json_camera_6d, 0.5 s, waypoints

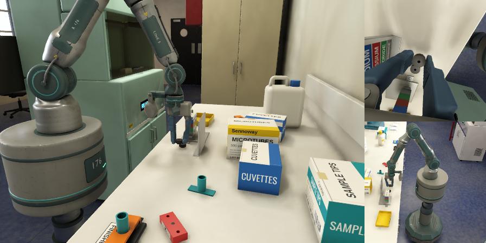R -26 70 959, 0 96 30, -98 -6 21, 28. Camera 399, -1 -95 -30
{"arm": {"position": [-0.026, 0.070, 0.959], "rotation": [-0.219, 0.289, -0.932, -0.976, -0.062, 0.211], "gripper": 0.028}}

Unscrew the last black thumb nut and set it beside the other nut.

{"arm": {"position": [-0.026, 0.103, 0.970], "rotation": [-0.263, 0.291, -0.920, -0.965, -0.068, 0.255], "gripper": 0.019}}
